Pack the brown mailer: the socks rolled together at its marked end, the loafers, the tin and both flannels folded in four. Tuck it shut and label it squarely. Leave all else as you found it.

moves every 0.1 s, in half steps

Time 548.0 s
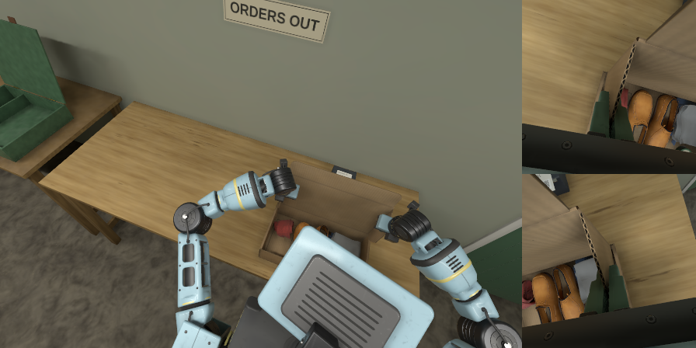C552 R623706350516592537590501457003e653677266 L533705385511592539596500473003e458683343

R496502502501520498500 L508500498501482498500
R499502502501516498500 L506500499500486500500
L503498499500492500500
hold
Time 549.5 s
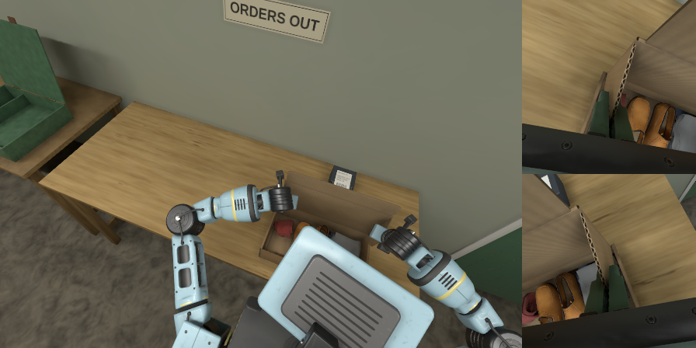C552 R620709345524584549587504450003e657677260 L532708379514584553598497479003e451685342

R498516482516500491500 L491512482516500494500
R498518482514500493500 L491514482516500494500
R498518482514500493500 L492516483516500494500
R498518482514500493500 L492516483516500494500
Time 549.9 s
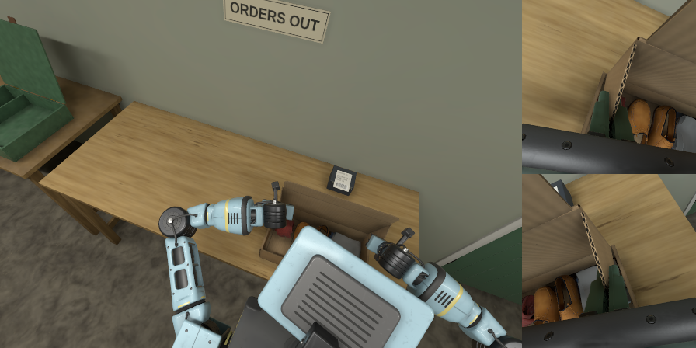C552 R619711341528575560588505453003e660679256 L530711375518575564597495478003e445687341

R498520482514500493500 L491518484514500493500
R500520483513500495500 L491518484513502495500
R500520483513500495500 L491520484515502496500
R500522483513500492500 L493520486515502496500e482512495
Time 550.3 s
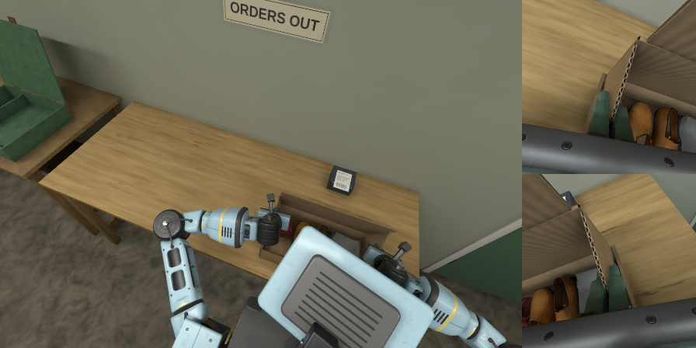C552 R618715337530565570589507455003e663683252 L528714371523565573597494475003e441691340

R500522486513498492500 L493522486513502495500e480508494
R500522486513498492500 L492522487513502495500e482514495
R502522487513500492500 L492522487514502497500
R503522488512500493500 L492522490513502499500
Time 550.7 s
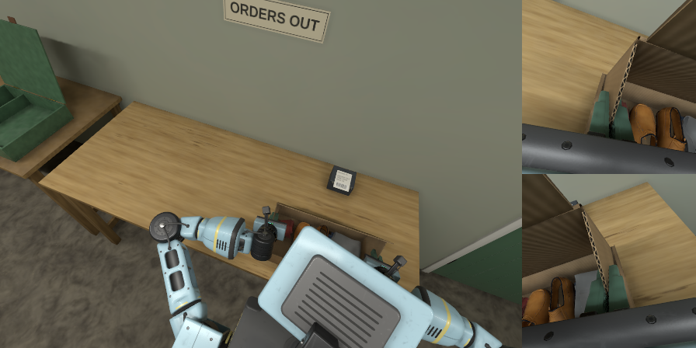C552 R617719334532554578591506458003e665687250 L527718368527554580596495471003e437694338

R504520491509500494500 L493520493511502498500
R503516492506500495500e501506498 L495518494507502497500
R503512495505500496500 L495514497504500498500
L498510499
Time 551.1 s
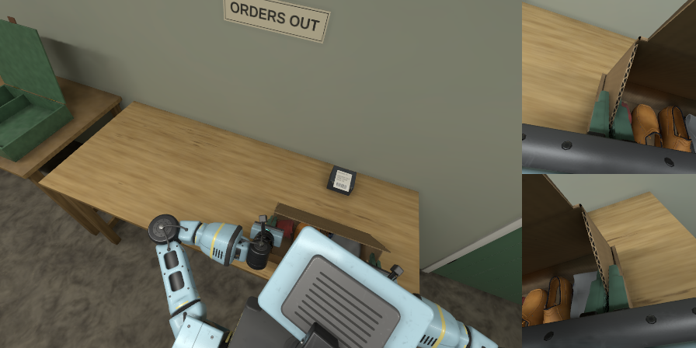C552 R616722332533546582592505461003e666689249 L526721366529546584595496469003e435697338

R504504501
hold
hold
R504502501497502501540
R504502501497502501540
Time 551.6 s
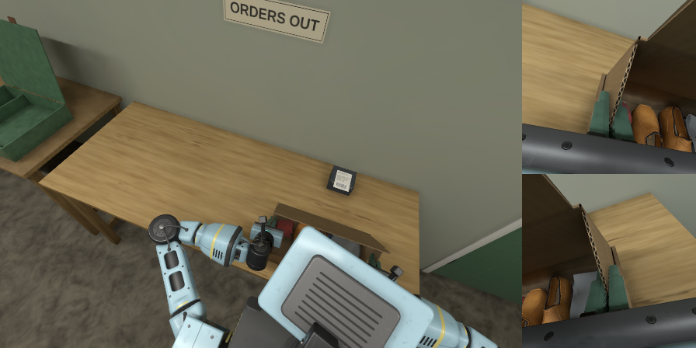C552 R616722331532546582592505461003e666689249 L526721366529546584595496469003e435697338

R503502502497504501540
R499502502500502500540
R499500502500500500540
R500500500500500500540
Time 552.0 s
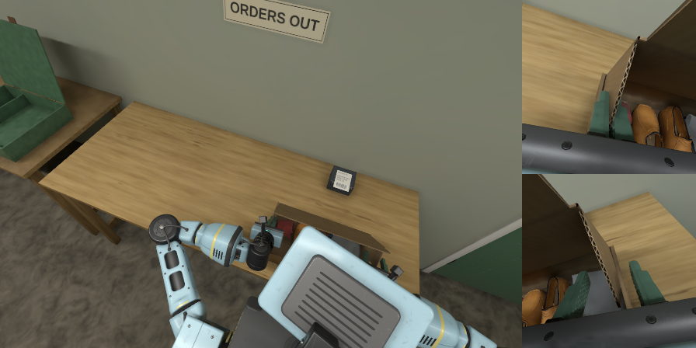C552 R617723332533547582592505460060e666689249 L526721366529546584595496469003e435697338

R500500500500500500540
R500500500500500500534
hold
hold
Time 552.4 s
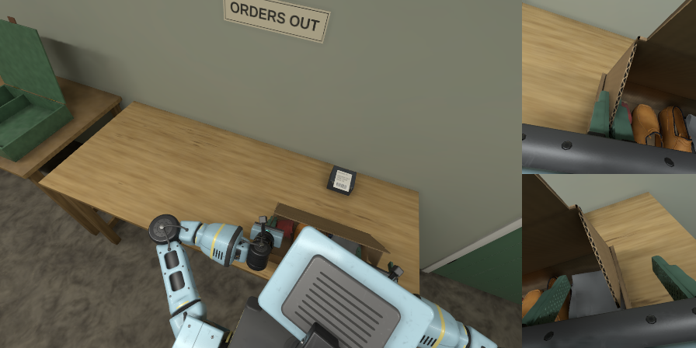C552 R617722331533547582591505460108e666689249 L526721366529546584595496469003e435697338

hold
hold
R498504499494500501500
R495510494488500504500
R492516487482500509500
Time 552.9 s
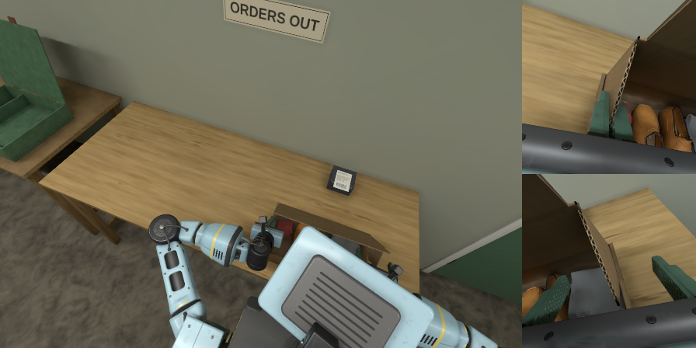C552 R617723331533551580591504460108e666689249 L526721366529546584595496469003e435697338

R491520482475498512500
R490522479469498513500
R490524476469498513500e498486496
R487524477469498513500
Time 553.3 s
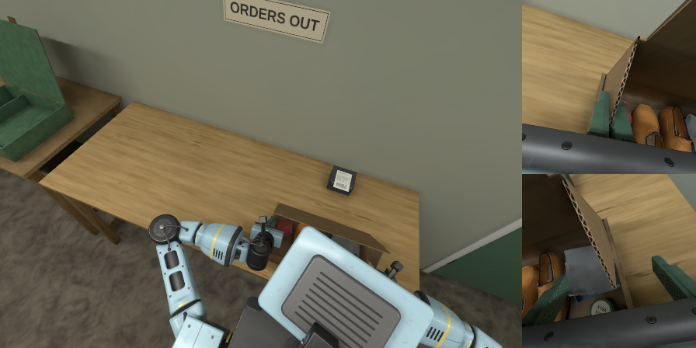C552 R615727327527567569591504460108e666687248 L526721366529546584595496469003e435697338

R487524477469498513500
R496518478477494509500
R515510481491486503500
R532504485502478497500
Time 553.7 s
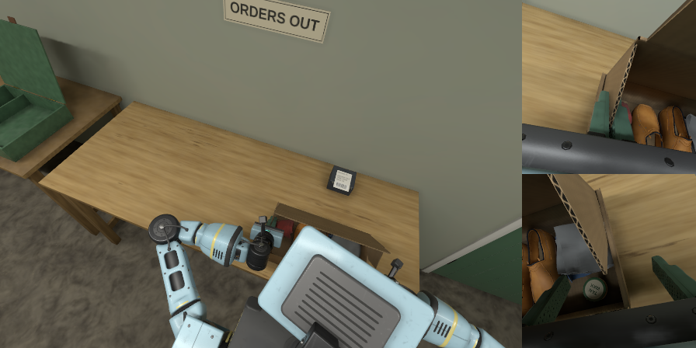C552 R614732321518580557593504464108e667688245 L526721366529546584595496469003e435697338

R539502488508474491500
R543500490512472489500
R544498492514472490500
R541496494514472490500
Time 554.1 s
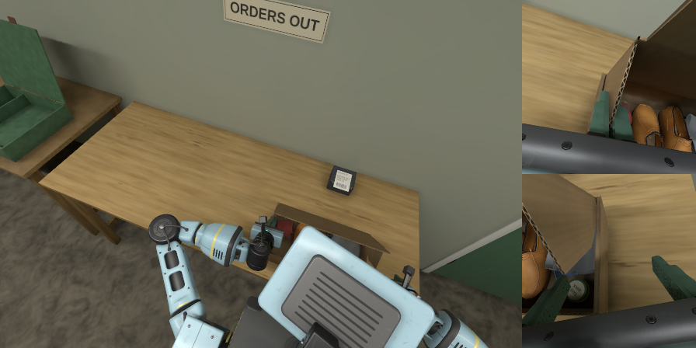C552 R624732319511574566599499485108e672694227 L526721366529546584595496469003e435697338

R529494496512470489500
R519492501512470489500
R511490505514472490500
R504490508514472490500
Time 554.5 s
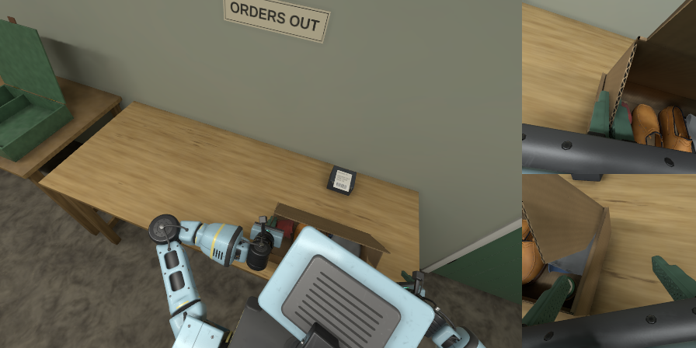C552 R629730319500566575599492507108e673698214 L526721366529546584595496469003e435697338

R500488510514472490500
R499488509513472492500
R500488507514472490500
R500490507514470490500
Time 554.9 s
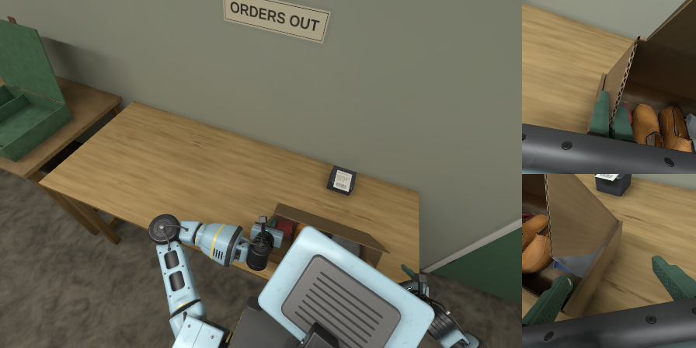C552 R629727320488558580595483527108e673700208 L526721366529546584595496469003e435697338

R500490507511470491500
R500490507512472489500
R500490507514472490500
R499490504514470490500
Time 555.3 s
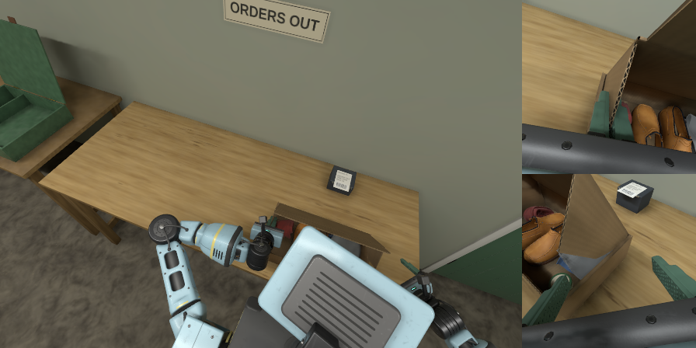C552 R629725322476553582587474543108e672701205 L526721366529546584595496469003e435697338

R501488506514470490500
R501488506512470489500
R498490506512470489500
R498490506514472490500
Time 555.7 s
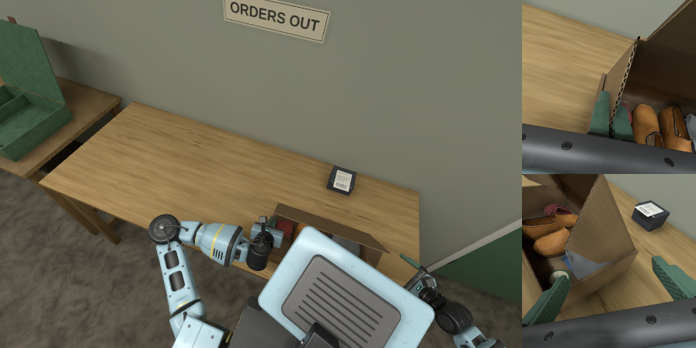C552 R629723323460546579571461559108e672702205 L526721366529546584595496469003e435697338

R499488504514472490500
R501490503514470490500
R499490504515470488500
R498490503515470488500e503496517
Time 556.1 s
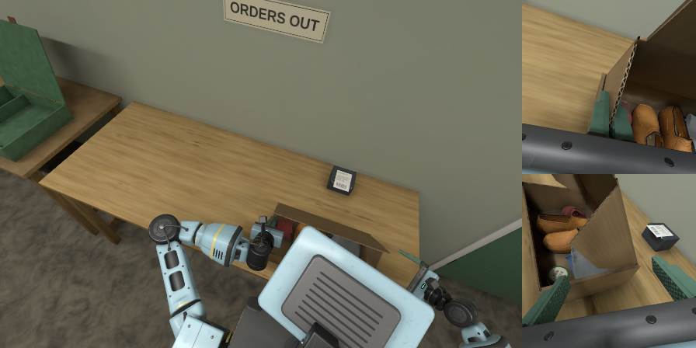C552 R630721324446542573554450568108e672702207 L526721366529546584595496469003e435697338

R499488502514470490500e504496519
R501490503514472490500e504496522
R501490503513474492500
R501492503510478492500
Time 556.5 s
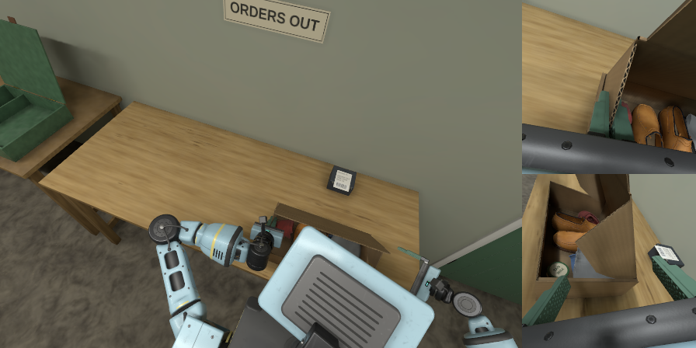C552 R630718324436539566537440571108e673701212 L526721366529546584595496469003e435697338

R501496503508484496500
R500498500505492496500
R500498500
hold
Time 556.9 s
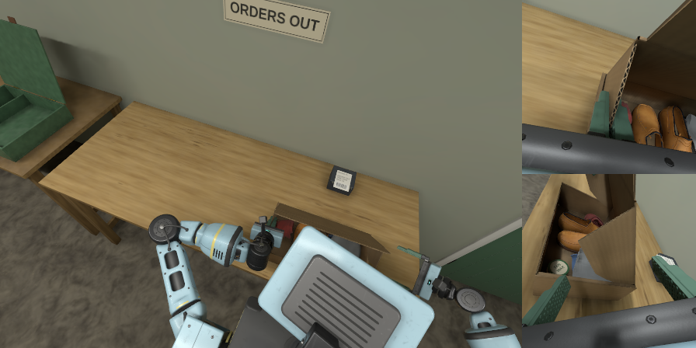C552 R630717324431538561527436571108e673702214 L526721366529546584595496469003e435697338

hold
R491502506
R479502513
R470504519
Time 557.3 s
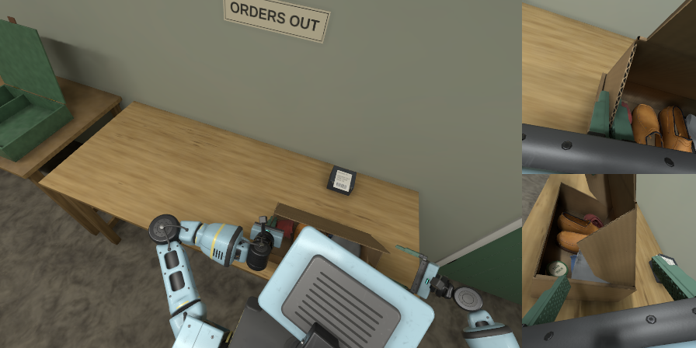C552 R628718326431538561527436571108e673702215 L526721366529546584595496469003e435697338

R467506521
R465506522
R464506524
R467506521
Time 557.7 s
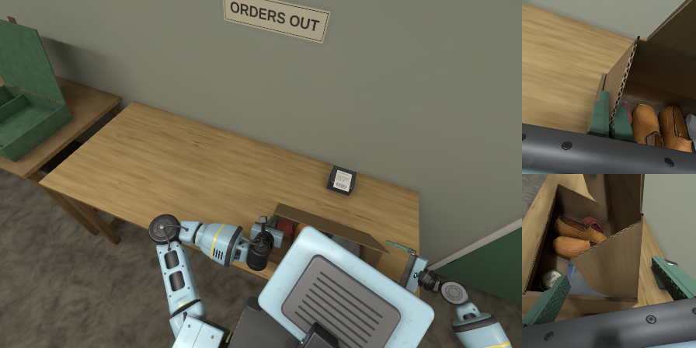C552 R620719331431538561527436571108e673701221 L526721366529546584595496469003e435697338

R472504517e499490526
R478502514
R485502512500500500500
R491502506
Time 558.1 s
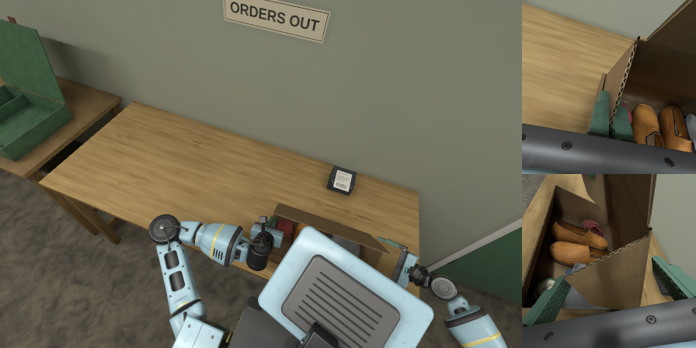C552 R615720334431538561527436572108e673700225 L526721366529546584595496469003e435697338

hold
hold
R500500500500500500496
hold
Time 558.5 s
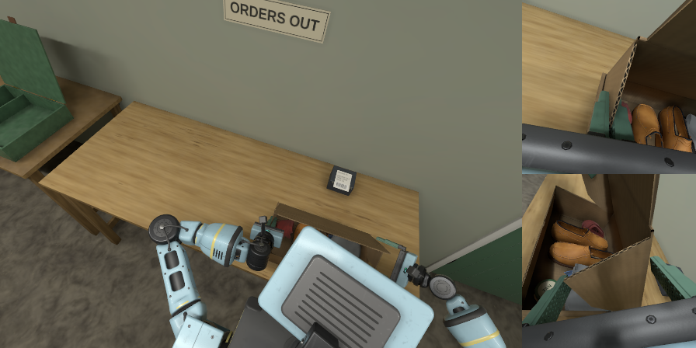C552 R614720334431538561527436572104e673700226 L526721366529546584595496469003e435697338

R500500500500500500496
hold
R501500503500500500496
hold
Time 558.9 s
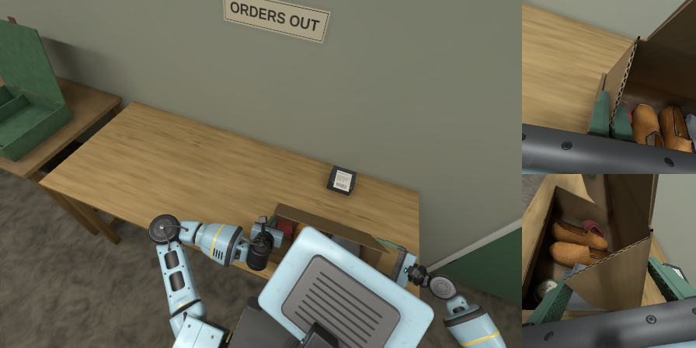C552 R615720334431538561527436572096e673700226 L526721366529546584595496469003e435697338

R499500502500500500496
hold
R500500500500500500496
hold
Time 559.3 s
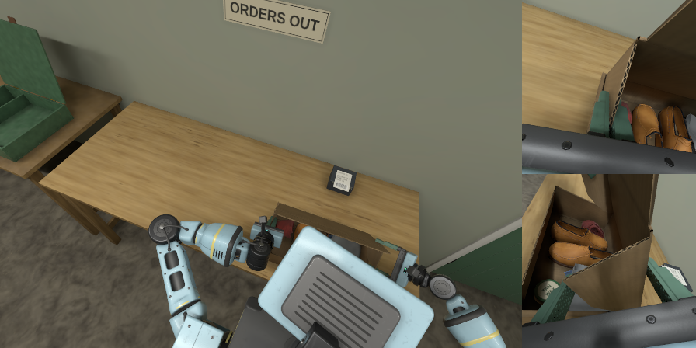C552 R615719334431538561527436572088e673700226 L526721366529546584595496469003e435697338

R500500500500500500496
hold
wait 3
L498504503498500499540
L498504503498500499540
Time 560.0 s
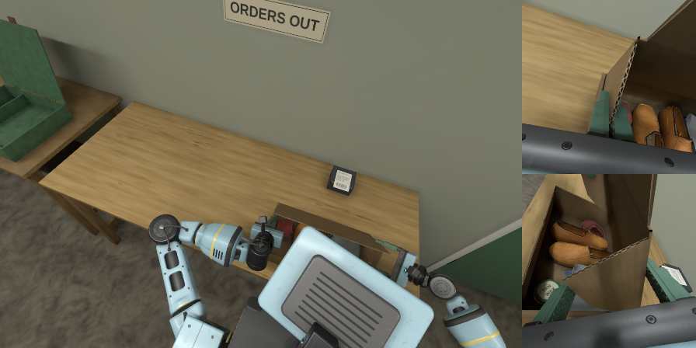C552 R615719334431538561527436571085e673700226 L526721366529546584595496469004e435697338

L501504503497498501540
L502500501497498501532
L500498500500500500500
L500500500
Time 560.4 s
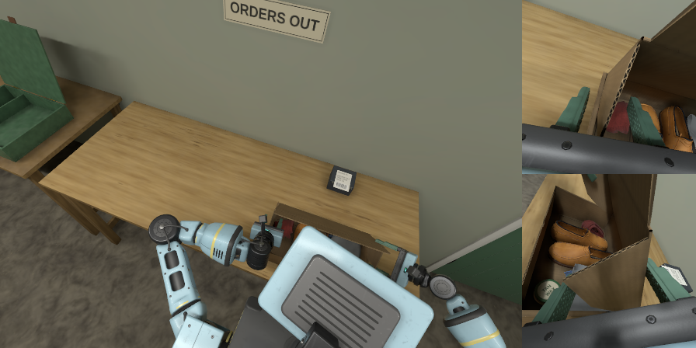C552 R615719334431538561527436572085e673700225 L526721366529547583595495470050e435697338

hold
hold
L499504497496500502500
L497510491488500504500
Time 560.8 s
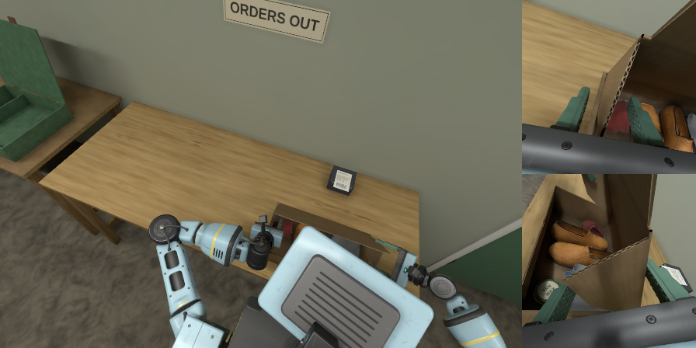C552 R615719334431538561527436572085e673700225 L526722366529548583595496470050e435697338

L496514485479500505500
L494520481473502508500
L492524476469502510500e498486499
L492524473469502510500e502486501
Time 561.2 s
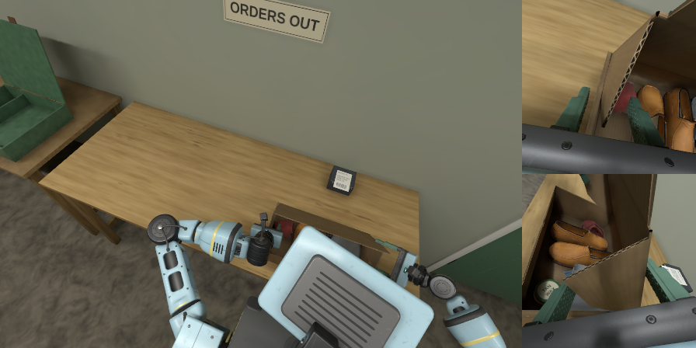C552 R615719334431538561527436572085e673700225 L524726362526565572595495470050e435696338

L492522473469502510500e502492501
Re502498501 L491522474466502511500e502494501
L484518484474508509500
L472510498487518505500
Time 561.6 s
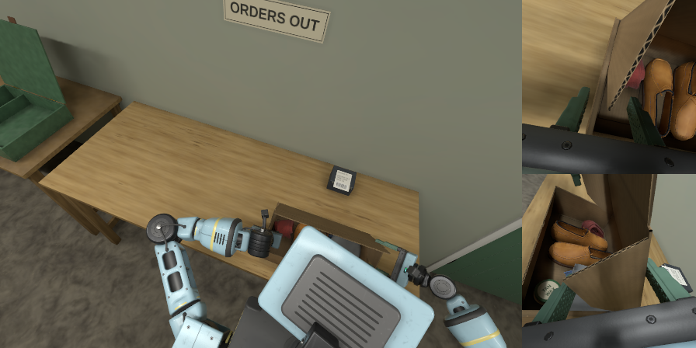C552 R615719334431538561527436572085e673699225 L523730357522580556595495469050e434694337

L462504510493526503500
L456504518497532501500
L454502522500534500500
L454498522502534501500
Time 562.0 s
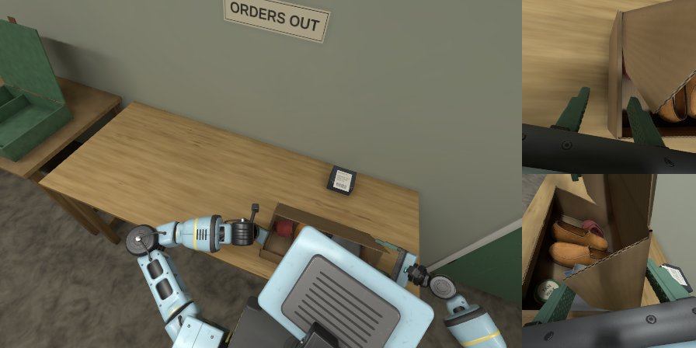C552 R615719334431538561527436572085e673699225 L513731360533583546585495447050e419698328

L460492519502534501500
L474482516501534498500
L489472512503534499500
L497464508502534501500
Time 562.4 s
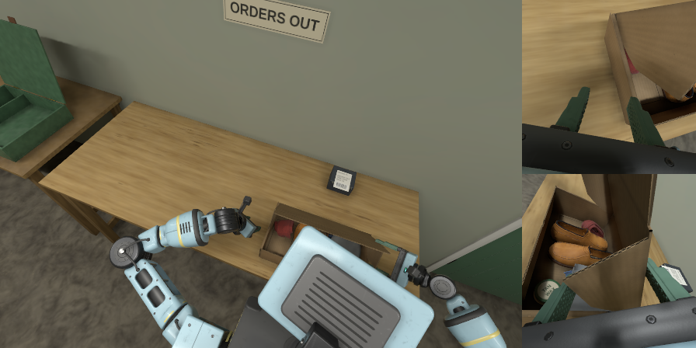C552 R615719334431538561527436572085e673699225 L507728363544582537568496427050e411699320

L502460508502534501500
L502460508500534500500
L503462507500534500500e507488505
L503462507502534501500e507488507
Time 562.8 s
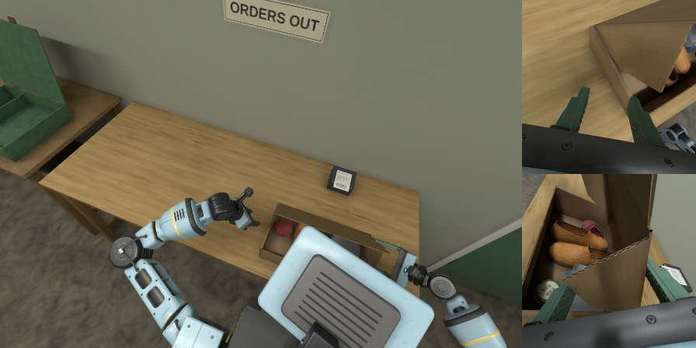C552 R615719334431538561527436572085e673699225 L507719365552582524547497412050e412697321

L500460507503534499500e514490512
Re501508503 L500462507501534498500e514490512
L501462506500532500500
L500460507502532501500
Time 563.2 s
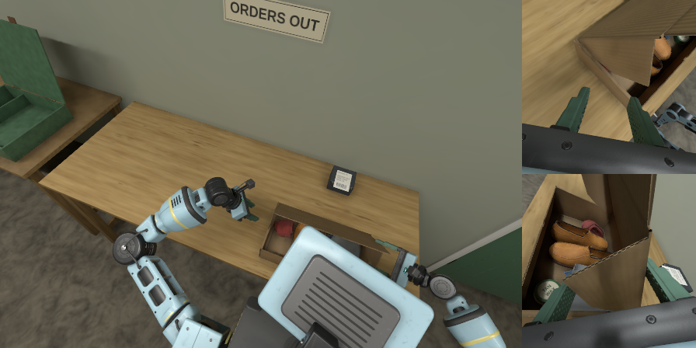C552 R615719334431538561527436572085e673700225 L507711366556582513526497403050e415695324

L500460507503534499500
L500462507502534501500
L503458507500534500500
L507454505500532500500
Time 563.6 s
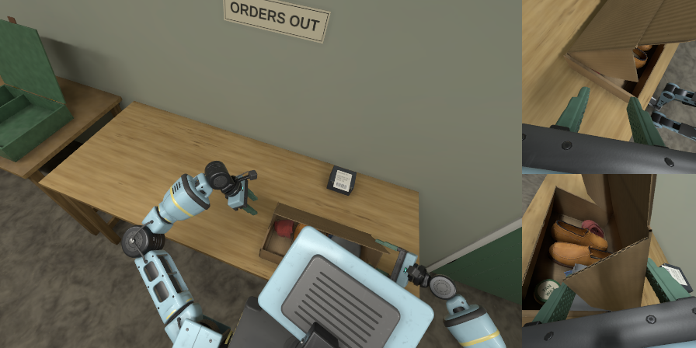C552 R615719334431538561527436572085e673700225 L507701368558582497496499400050e421692329

L512448501502530501500
L521440497502526501500
L528436495500522500500e550464522
L529434493500522500500e553460519
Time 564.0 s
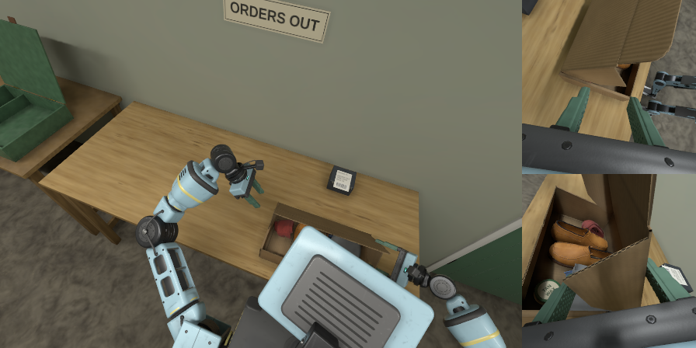C552 R615719334431538561527436572085e673700225 L511688367556582485476499403050e432686334

L536442490501520498500e554464517
L546458485501514498500e550472515
L557476481502508501500e545478512
L563492478e539484510
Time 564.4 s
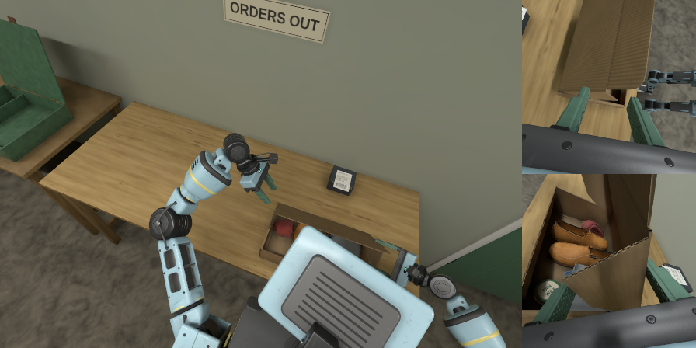C552 R615719334431538561527436572085e673700226 L521678364554582480465500406050e443679338

L567502476e535492509
L567502476e533494508
L567502476e538492509
L567504476e539492507
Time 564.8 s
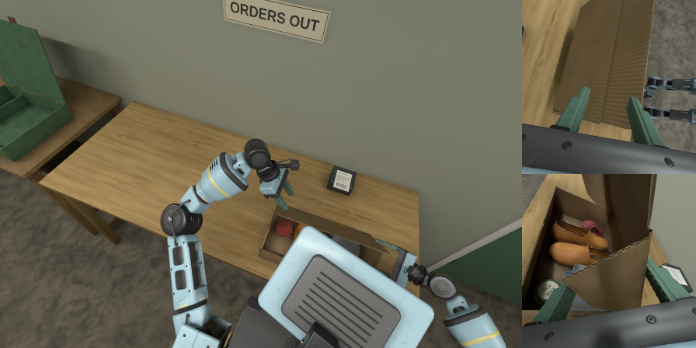C552 R615719334431538561527436572085e673700226 L536678359553582480465500407050e451677340

L565504476e540490505
L558502479
L547502484
L535502488
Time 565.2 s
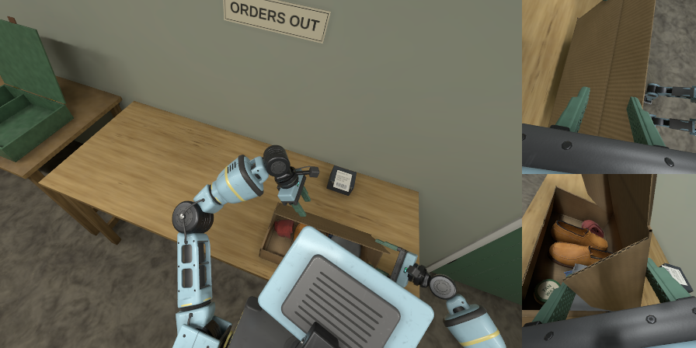C552 R615719334431538561527436572085e673700226 L548679355553582480465500406050e460676341

L523500491
L509500497
hold
hold
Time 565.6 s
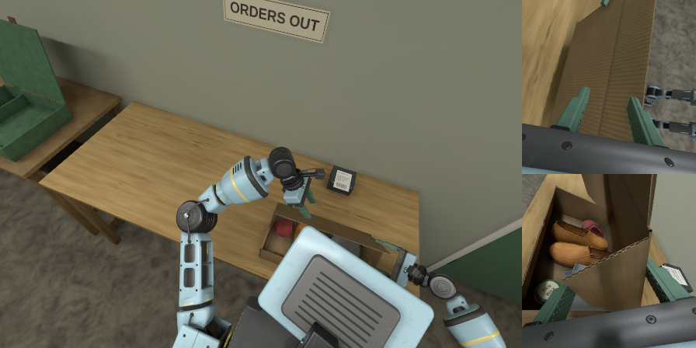C552 R615719334431538561527436572085e673700226 L552679353553582480465500406050e462675341

hold
L501506498500500500509
L503514499
L503520499
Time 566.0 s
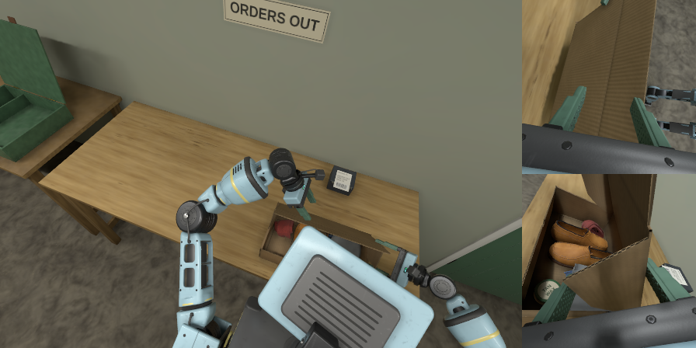C552 R615719334431538561527436572085e673700226 L552680353554582480465500406059e462676341

L504524498
L503524495
L500524493
L496524488
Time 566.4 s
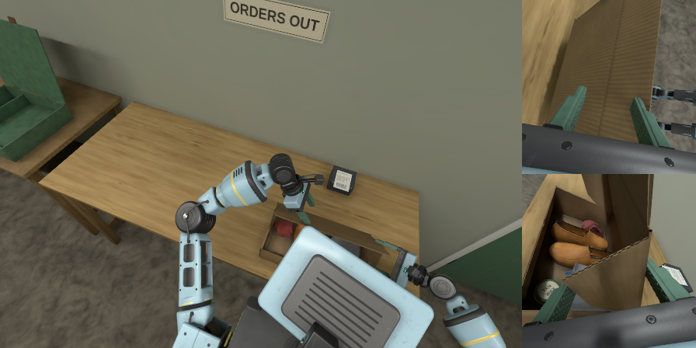C552 R615720334431538561527436572085e673700225 L553685352554582480465500406059e460679342

L495526487e481506499
L496526488
L496528488
L495530487
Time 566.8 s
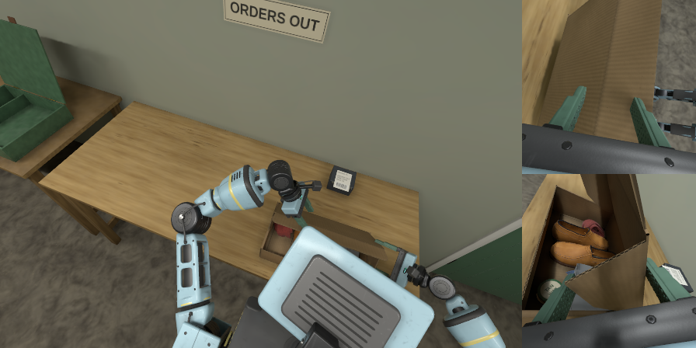C552 R614720334431538561527435571086e673700225 L552690349554582479465500406060e457681342

L495530487
L497532491
R502496501499500502497 L499534494
L504536505
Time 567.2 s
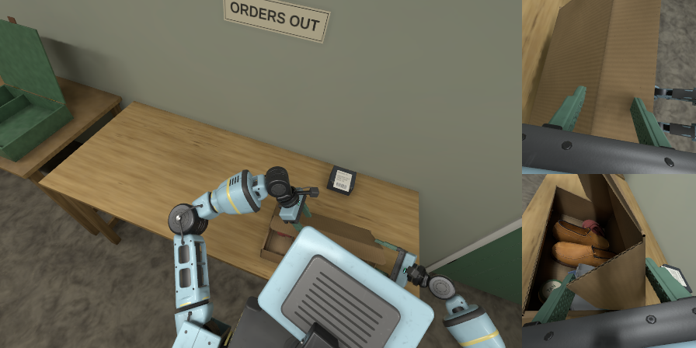C552 R614720334430538561526435571086e673700226 L551694346554582479465499406060e454683342

L506534516
L508534520
L508534520
L507532522
